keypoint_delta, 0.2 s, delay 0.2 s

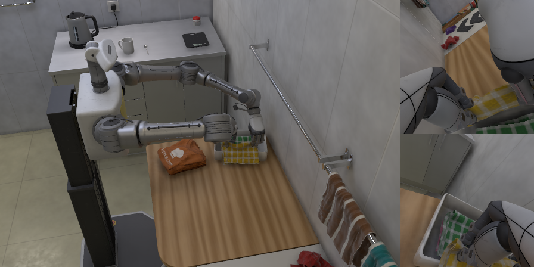R 102 1298 1506, 0 100 -2, 30 2 95, 0, tips 16 37 135, 25 53 135, 6 54 136, -11 53 132. L 234 1298 1503, 0 100 -2, -24 2 97, 0, tips 17 -43 135, 26 -56 136, 9 -56 137, -12 -51 132. Base. Camera 1400, -2 63 77, 100 3 0

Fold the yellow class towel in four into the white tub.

R500504531501500498501500498t505538482i494481491m499488494r500498499 L503504532500500497500499497t504465483i494521490m496514493r500500500 B500500500
